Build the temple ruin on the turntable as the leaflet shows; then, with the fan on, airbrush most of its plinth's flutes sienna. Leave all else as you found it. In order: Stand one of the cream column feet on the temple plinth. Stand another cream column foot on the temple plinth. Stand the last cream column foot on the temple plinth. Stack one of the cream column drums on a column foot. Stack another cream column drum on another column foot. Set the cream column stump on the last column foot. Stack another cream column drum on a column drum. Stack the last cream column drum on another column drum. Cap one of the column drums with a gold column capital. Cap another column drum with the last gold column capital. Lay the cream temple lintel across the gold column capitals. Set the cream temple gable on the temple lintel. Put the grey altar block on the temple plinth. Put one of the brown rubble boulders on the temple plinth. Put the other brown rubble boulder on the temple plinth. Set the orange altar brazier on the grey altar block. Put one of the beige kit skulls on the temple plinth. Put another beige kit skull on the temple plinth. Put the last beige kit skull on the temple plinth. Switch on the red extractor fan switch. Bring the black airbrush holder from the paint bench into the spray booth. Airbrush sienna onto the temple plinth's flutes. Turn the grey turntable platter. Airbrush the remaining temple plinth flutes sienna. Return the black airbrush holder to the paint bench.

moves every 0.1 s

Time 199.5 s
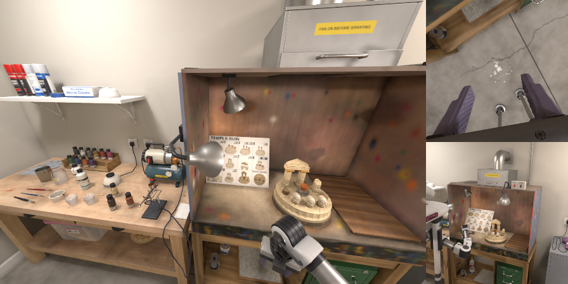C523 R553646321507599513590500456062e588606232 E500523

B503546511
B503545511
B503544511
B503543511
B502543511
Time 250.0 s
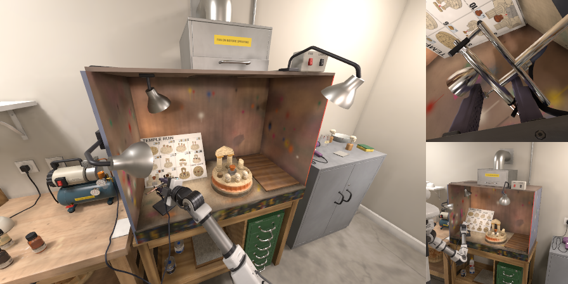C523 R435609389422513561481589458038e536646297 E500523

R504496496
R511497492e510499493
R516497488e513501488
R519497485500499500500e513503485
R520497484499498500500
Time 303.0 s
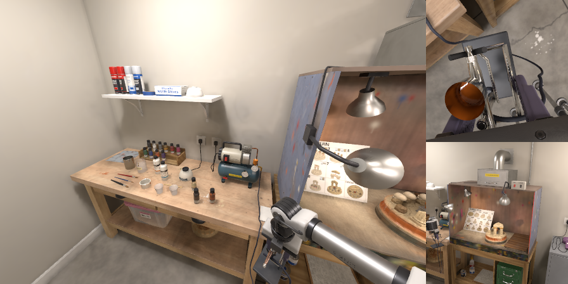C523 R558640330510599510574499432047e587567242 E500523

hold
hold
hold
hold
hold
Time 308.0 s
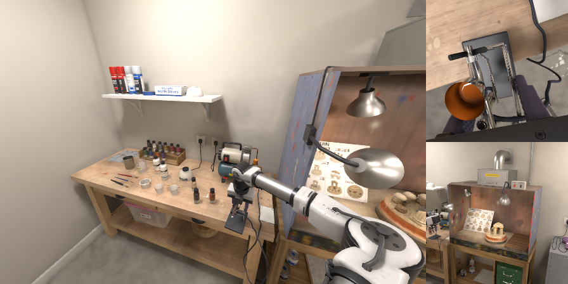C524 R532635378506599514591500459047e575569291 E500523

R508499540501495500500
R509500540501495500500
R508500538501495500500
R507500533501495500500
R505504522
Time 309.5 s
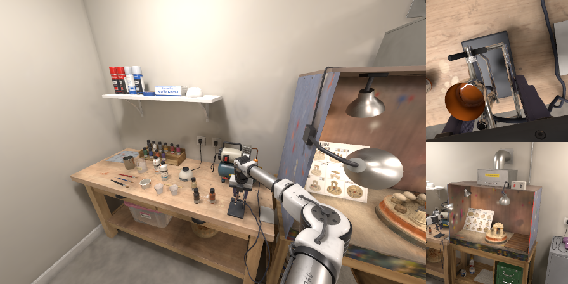C523 R537641400505599515595500468055e564576307 E500523

hold
hold
R501500500
R501500500
R500491500
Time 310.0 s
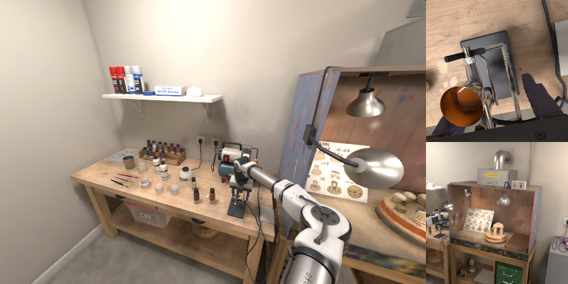C523 R537642400505599515595500468064e563577307 E500523

R500479500
R500468500
R500460500
R499458498
R498460493
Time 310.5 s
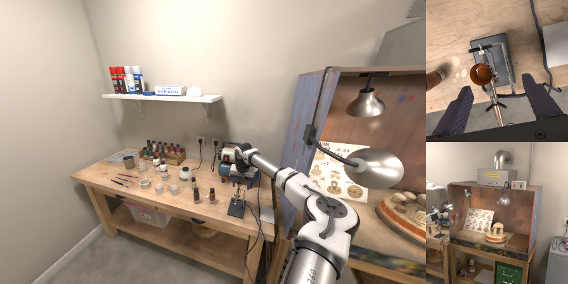C523 R536622399505599515595500468064e563568306 E500523

R494470480
R489482467
R486489458
R485492454
R487495461
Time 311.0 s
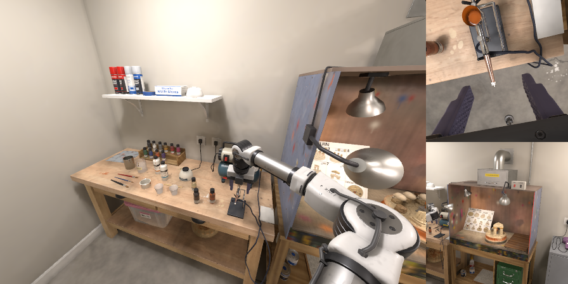C523 R530614380505599515595500468064e570560294 E500523

R490497472
R494498485
hold
hold
hold
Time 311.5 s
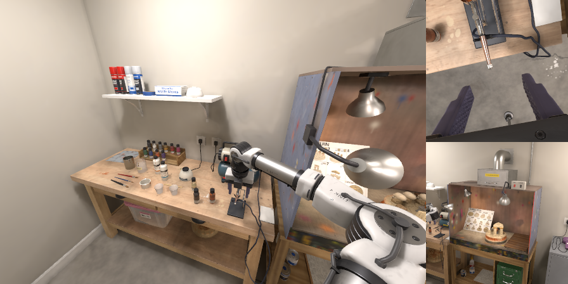C523 R528613374505599515595500468064e573558289 E500523

hold
hold
hold
hold
hold
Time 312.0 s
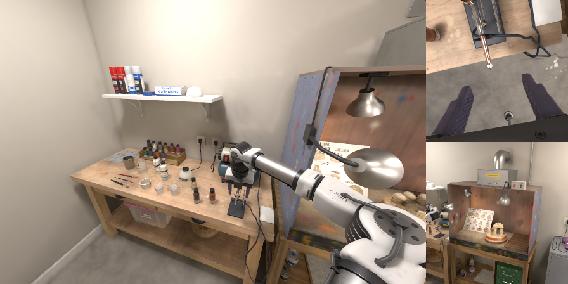C523 R528613374505599515595500468064e573558289 E500523

hold
hold
hold
hold
hold
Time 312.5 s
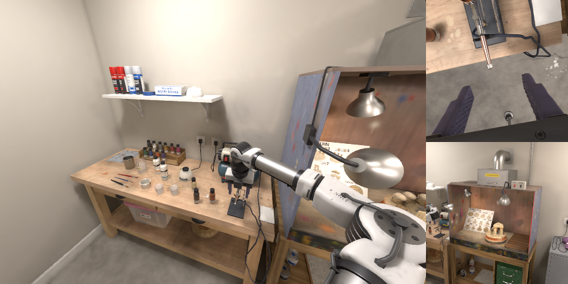C523 R528613374505599515595500468064e573558289 E500523

hold
hold
hold
hold
hold
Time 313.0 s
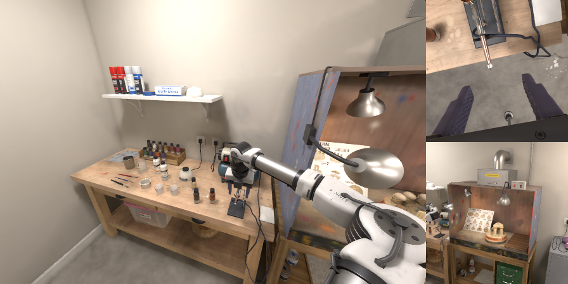C523 R528613374505599515595500468064e573558289 E500523

done
